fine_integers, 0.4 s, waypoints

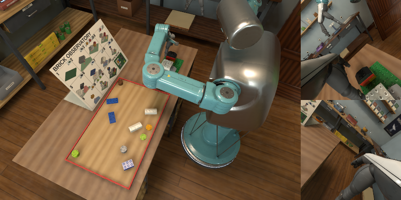R 419 -420 204, 0 0 -100, 98 -20 0, 96, tips 15 -12 123, 21 106 124, 4 106 125. L 476 -130 99, 0 0 -100, 0 100 0, 62, tips 15 5 124, 15 -101 125, 7 -44 74. Base. Camera 229 743 888, 21 -51 -83, -92 -40 1
41931,-42037,20416,-24300,-19871,-30,9600,1504,-1201,12308,2122,10564,12425,404,10634,12532,47643,-13022,9927,66,31403,14,6199,1507,471,12434,1493,-10066,12516,654,-4391,7426,0,0,0

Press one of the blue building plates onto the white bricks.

41929,-42025,20421,-24303,-19871,-25,9600,1500,-1198,12308,2123,10560,12426,403,10630,12534,50675,-5429,10291,-1681,31318,-19,3574,1537,-1519,10730,1517,-8280,11375,654,-4393,7438,2,6,0
